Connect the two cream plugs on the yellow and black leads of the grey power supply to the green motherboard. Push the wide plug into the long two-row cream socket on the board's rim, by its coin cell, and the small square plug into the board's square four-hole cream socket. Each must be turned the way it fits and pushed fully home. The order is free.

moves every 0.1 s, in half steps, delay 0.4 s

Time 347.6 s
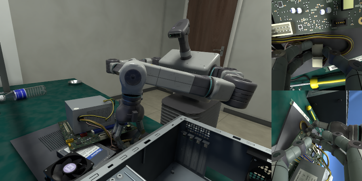C518 R504558396512541409497409459018t500482646i512517646m488517647e460547536 L497582360496600500591504541015t500518645i512485646m488486647e593539384

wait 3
L500506500
L501502502500500500500
L503496501499500498500
L504488502498500497500
R502496499499500498500 L506480501498500497500
R501496494498498494500 L507474503499500496500
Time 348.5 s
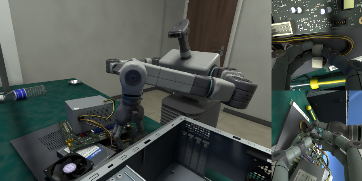C518 R504557396512541409497409459018t500482646i512517646m488517647e460547536 L497582360496600500591504541014t500517644i512486646m488487646e593539384

R499498488499498488500 L508472502499498496500
R496502481499496484500 L507470500501494494500
R497502475498496482500 L508464497501490494500
R498502472496496481500 L507460495502488496500
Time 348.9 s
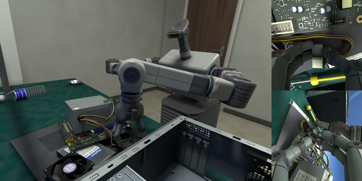C518 R504557395512540409496409459018t500482646i512517646m488517647e459547536 L497580360498600499591502541014t500517644i512486646m488487646e592538384

R498502472497496478500 L507456495504486495500
R498502472497494478500 L509458496503484493500
R496502473497494478500 L506456498503484493500
R496502473496496481500 L507456495503484493500
